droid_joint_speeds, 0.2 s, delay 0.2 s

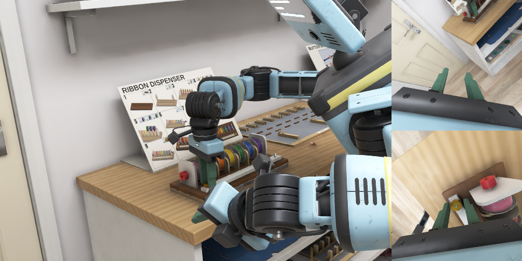R joints 126 7 -89 87 -88 91 36, 499 37 51, 1 1 -100, 70 -72 0, 33. L joints 112 123 -82 125 145 -44 -118, 371 447 146, 66 -56 -50, -69 -18 -71, 40. Torso joints 305. Base. Camera 149 1126 523, 31 -91 -28, -95 -30 -8

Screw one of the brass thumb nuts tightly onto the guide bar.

[-0.01, 0.01, 0.01, -0.01, 0.01, -0.01, -0.13, 0.70, 0.00, 0.00, 0.00, 0.00, 0.00, 0.00, 0.00, 0.63, 0.000, 0.000, 0.000, 0.00]
